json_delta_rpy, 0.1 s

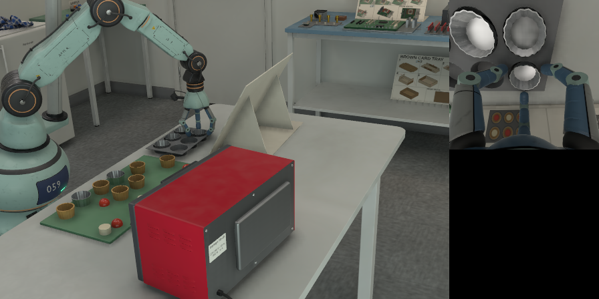R 357 401 785, 0 0 -100, 51 86 0, 64, tips 0 -39 147, 35 20 146, -35 20 146. Base. Camera 1295 -1247 1520, -42 82 -40, 90 43 -5

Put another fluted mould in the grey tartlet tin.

{"arm": {"grip": 0.44, "thumb": {"thumb_x": 0.0, "thumb_y": 2.1, "thumb_z": -0.5}, "index": {"index_x": -3.5, "index_y": -1.7, "index_z": -0.5}, "middle": {"middle_x": 2.1, "middle_y": -0.9, "middle_z": -0.5}}}
